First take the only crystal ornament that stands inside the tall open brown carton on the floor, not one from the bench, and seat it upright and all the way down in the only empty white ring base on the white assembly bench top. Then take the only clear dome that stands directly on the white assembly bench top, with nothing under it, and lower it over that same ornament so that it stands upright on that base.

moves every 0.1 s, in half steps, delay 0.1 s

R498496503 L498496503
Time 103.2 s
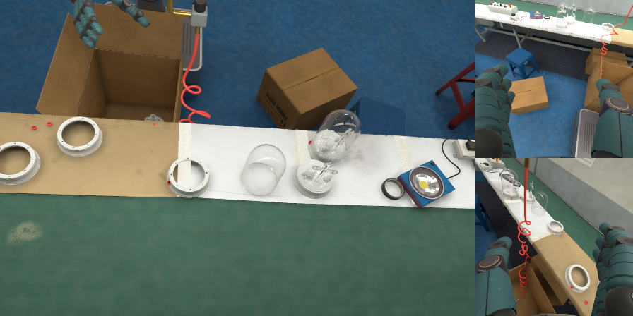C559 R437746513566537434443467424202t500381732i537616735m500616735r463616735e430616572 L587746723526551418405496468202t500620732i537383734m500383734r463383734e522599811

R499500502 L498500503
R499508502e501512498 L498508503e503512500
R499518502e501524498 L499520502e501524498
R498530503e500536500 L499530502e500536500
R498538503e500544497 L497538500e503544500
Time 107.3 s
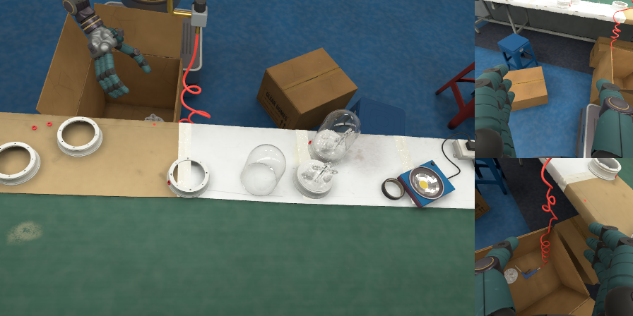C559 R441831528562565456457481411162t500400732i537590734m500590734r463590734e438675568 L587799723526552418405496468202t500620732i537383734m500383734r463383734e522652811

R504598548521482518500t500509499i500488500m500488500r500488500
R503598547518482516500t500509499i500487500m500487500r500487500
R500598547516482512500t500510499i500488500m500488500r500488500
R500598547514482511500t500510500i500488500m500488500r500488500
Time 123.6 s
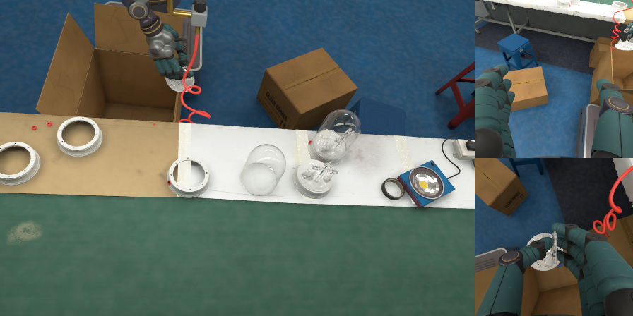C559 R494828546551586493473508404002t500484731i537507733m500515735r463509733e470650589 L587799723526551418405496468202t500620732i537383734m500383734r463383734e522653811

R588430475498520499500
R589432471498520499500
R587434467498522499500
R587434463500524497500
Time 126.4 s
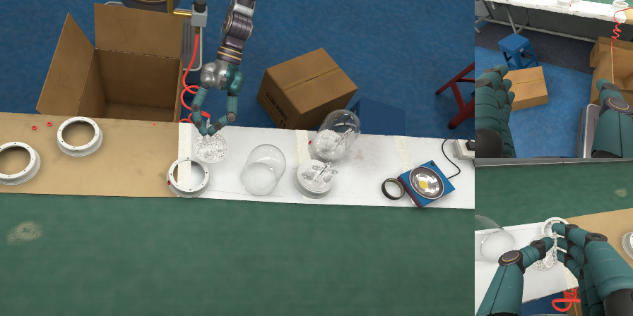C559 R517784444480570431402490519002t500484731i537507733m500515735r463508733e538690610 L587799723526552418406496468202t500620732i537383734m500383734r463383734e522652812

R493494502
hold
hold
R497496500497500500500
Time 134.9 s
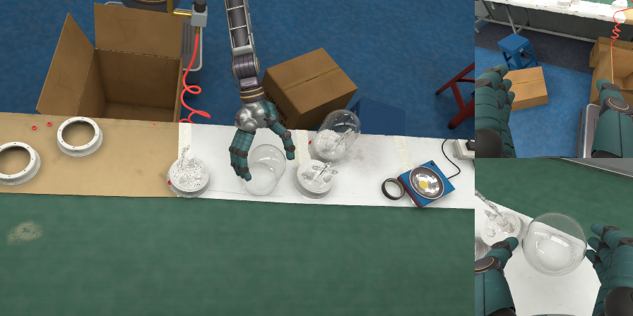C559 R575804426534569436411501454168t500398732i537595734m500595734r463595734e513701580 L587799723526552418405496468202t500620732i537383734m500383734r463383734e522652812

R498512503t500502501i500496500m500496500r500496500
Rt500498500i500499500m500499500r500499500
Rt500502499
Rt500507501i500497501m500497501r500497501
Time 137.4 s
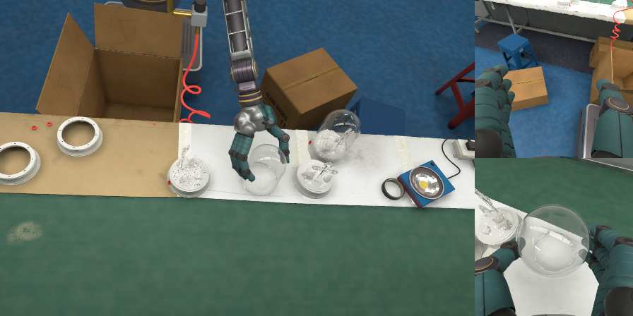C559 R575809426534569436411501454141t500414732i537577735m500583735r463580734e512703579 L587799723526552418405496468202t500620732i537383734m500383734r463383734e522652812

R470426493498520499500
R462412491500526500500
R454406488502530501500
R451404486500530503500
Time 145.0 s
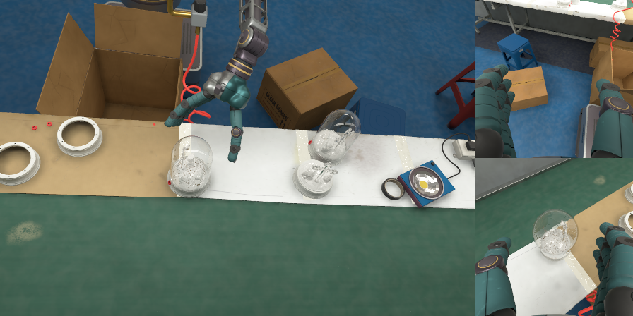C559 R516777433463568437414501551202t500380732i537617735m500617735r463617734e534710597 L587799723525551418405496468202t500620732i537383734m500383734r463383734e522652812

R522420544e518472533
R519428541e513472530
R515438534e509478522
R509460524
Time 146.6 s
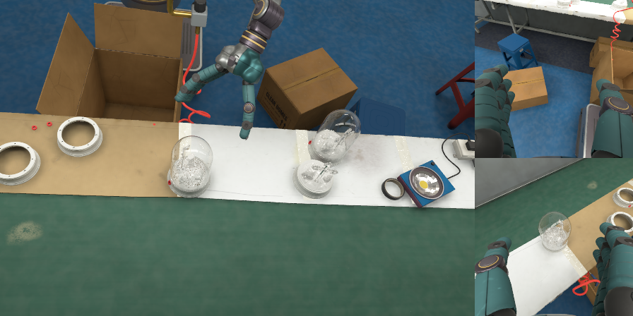C559 R522759443462569438415500552202t500380732i537617735m500617735r463617734e539698608 L587799723526552418405496468202t500620732i537383734m500383734r463383734e522652812

hold
hold
hold
hold
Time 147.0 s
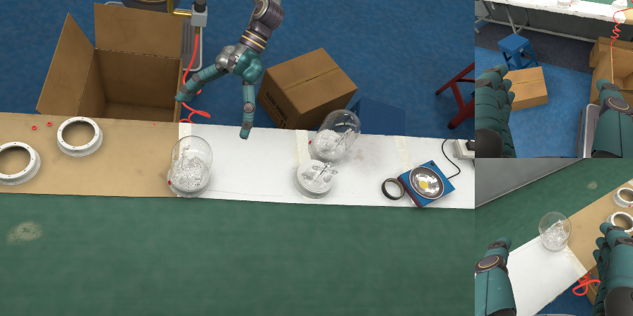C559 R522759443462569438415500552202t500380732i537617735m500617735r463617734e539698608 L587799723526552418405496468202t500620732i537383734m500383734r463383734e522652812

done
